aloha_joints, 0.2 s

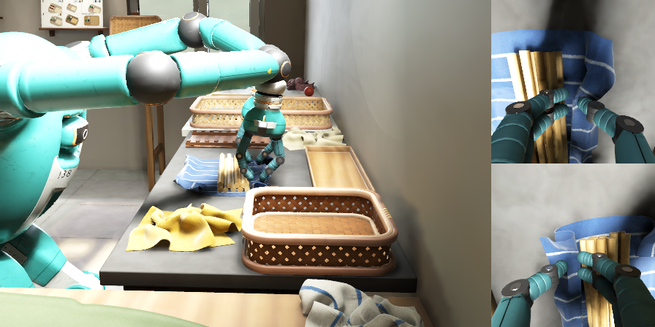R joints 122 47 -80 72 104 -94 -128, 584 -99 34, -14 0 -99, -99 1 14, 11, tips 0 -15 145, 12 13 147, -12 13 147. L joints 135 41 -103 71 -59 81 51, 575 49 32, -13 0 -99, 99 -1 -13, 10, tips 0 14 145, 12 -13 147, -12 -13 146. Torso joints 329. Base. Camera 609 -1269 391, -4 96 -27, 100 4 0
[2.360, 0.709, -1.797, 1.231, -1.036, 1.415, 0.888, 0.08, 0.000, 0.014, 0.145, 0.012, -0.013, 0.147, -0.012, -0.013, 0.146, 2.127, 0.816, -1.402, 1.256, 1.810, -1.643, -2.226, 0.09, 0.000, -0.015, 0.145, 0.012, 0.013, 0.147, -0.012, 0.013, 0.147, 0.329, 0.000, 0.000, 0.000]

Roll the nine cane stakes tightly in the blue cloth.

[2.361, 0.702, -1.791, 1.189, -1.026, 1.443, 0.859, 0.12, 0.000, 0.017, 0.145, 0.012, -0.016, 0.147, -0.012, -0.016, 0.147, 2.137, 0.800, -1.399, 1.213, 1.810, -1.658, -2.250, 0.14, 0.000, -0.018, 0.145, 0.012, 0.016, 0.146, -0.012, 0.016, 0.146, 0.329, 0.000, 0.000, 0.000]
